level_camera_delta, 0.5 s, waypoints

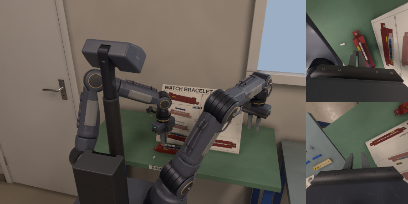R 422 706 1072, 0 100 0, -76 0 66, 23. L 26 816 1136, 0 100 0, 73 0 68, 5. Base. Camera 887, -2 47 88, 100 3 0

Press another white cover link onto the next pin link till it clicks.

R500500500500499500500 L543501500500460500495
